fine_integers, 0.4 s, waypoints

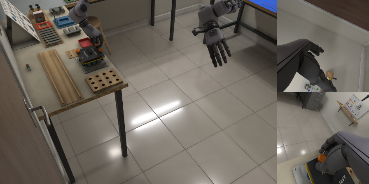R 212 -414 900, 2 0 -100, 9 100 0, 27, tips 15 26 125, 22 69 125, 5 68 125, -11 40 66, -27 37 60. L 480 332 1119, 34 53 -78, -92 2 -39, 96, tips 15 12 123, 26 -105 124, 5 -106 125, -16 -106 122, -40 -102 103. Base. Camera 1427 305 1778, -68 -25 -69, -32 95 -2
21245,-41414,89978,1368,31234,-15,2747,1530,2594,12474,2240,6856,12541,500,6825,12526,-1130,3997,6579,-2696,3724,5963,48009,33203,111914,-18251,16612,1470,9600,1503,1198,12309,2592,-10542,12444,500,-10619,12530,-1612,-10633,12168,-3972,-10202,10318,0,0,0

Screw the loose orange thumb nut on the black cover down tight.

21397,-41493,89995,-11407,29266,-52,2701,1536,2597,12477,2212,6756,12533,500,6781,12526,-1134,3992,6547,-2698,3723,5972,48028,33247,111891,-18257,16623,1462,9600,1500,1195,12310,2592,-10540,12445,500,-10616,12531,-1612,-10633,12168,-3972,-10201,10319,6,-5,0
